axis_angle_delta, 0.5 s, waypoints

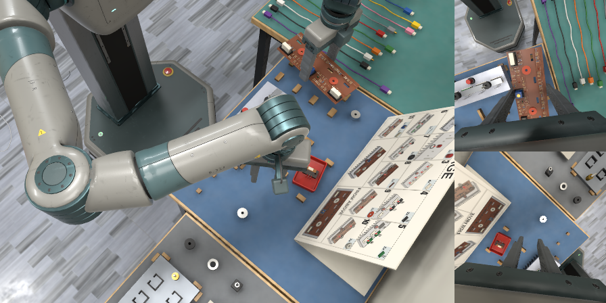R 649 -135 117, 0 0 -100, -84 -54 0, 38. L 566 184 110, 0 0 -100, 19 98 0, 83. Base. Camera 767 -409 920, -25 31 -92, 76 65 0

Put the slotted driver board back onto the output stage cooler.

right position: 0.0 0.0 0.0; rotation: 1.00 -0.05 0.04 0.1
left position: -2.1 -9.4 0.6; rotation: 0.01 0.01 -1.00 36.0; gripper: 7.3
base: 0.0 0.0 0.0
